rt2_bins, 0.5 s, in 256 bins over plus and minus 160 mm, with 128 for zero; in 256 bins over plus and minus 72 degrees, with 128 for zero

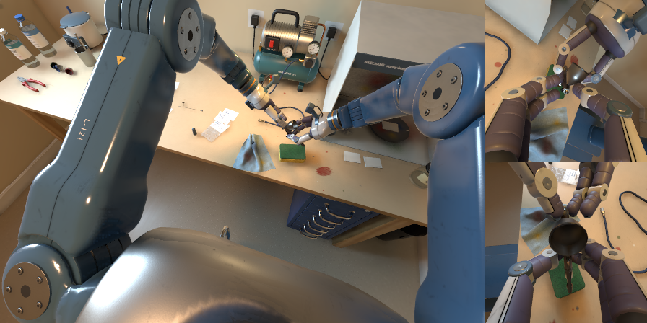R 608 2 116, 6 67 -74, 100 -5 3, 1, tips 0 -8 144, 12 10 146, -12 10 146. L 614 46 159, -4 -75 -66, -81 -36 46, 17, tips 0 17 145, 12 -16 146, -12 -16 147. Camera 143 22 676, 48 16 -86, 32 -95 -1

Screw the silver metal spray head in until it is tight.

0 128 128 128 128 128 128 255 128 127 130 128 127 127 128 128 128 128 129 129 128 128 128 223 128 129 128 128 128 128 128 128 128
